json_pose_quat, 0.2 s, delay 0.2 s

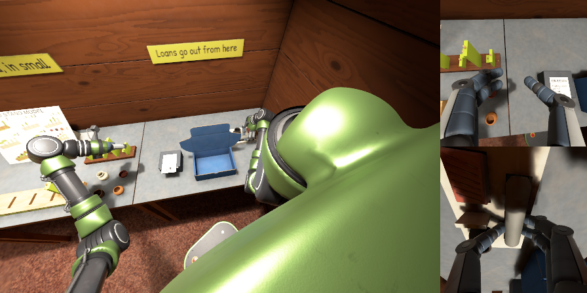R 430 -575 843, 6 19 -98, -95 31 1, 25, tips 0 -21 145, 12 23 146, -12 19 147. L 692 50 1041, 48 -39 -79, -64 -77 -1, 35, tips 0 27 145, 12 -26 147, -12 -26 147. Base. Head -41 55. Camera 87 -48 1599, 43 -38 -82, -66 -75 0
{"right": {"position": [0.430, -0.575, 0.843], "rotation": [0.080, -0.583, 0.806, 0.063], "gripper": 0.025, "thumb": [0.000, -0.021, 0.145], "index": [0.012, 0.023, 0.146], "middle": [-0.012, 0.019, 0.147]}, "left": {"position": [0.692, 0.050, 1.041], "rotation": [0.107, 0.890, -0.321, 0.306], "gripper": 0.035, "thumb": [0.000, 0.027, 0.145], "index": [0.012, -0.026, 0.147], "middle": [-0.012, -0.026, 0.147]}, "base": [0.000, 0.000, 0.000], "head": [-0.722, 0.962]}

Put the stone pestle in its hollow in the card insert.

{"right": {"position": [0.431, -0.575, 0.841], "rotation": [0.082, -0.584, 0.805, 0.062], "gripper": 0.032, "thumb": [0.000, -0.024, 0.144], "index": [0.012, 0.027, 0.146], "middle": [-0.012, 0.023, 0.147]}, "left": {"position": [0.692, 0.049, 1.041]}}
